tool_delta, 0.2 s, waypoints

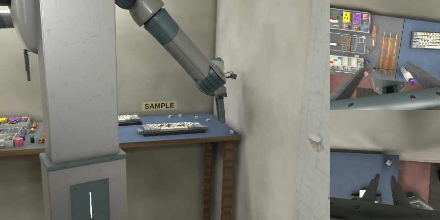R 270 467 1734, 15 99 1, 11 -1 -99, 33. L -547 261 1703, 0 100 0, 89 0 45, 128. Base. Camera 1334, 0 24 97, 100 0 0

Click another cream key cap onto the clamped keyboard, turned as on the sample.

R538507518492519539500 L500500500 B500500500
